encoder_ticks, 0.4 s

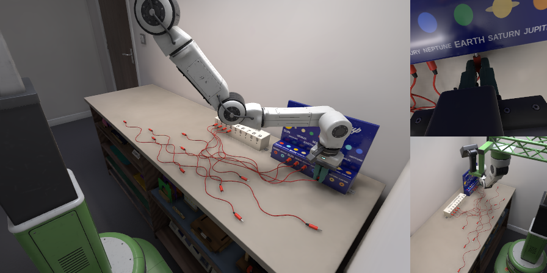R joints 44 33 2 61 2 -90 -46, 700 -443 48, 8 0 -100, 0 -100 0, 10. Torso joints 585. Base. Camera -31 -629 576, 57 66 -50, 76 -65 0
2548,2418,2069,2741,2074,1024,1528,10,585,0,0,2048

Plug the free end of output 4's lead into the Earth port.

2536,2443,2067,2701,2087,1050,1541,0,585,0,0,2048
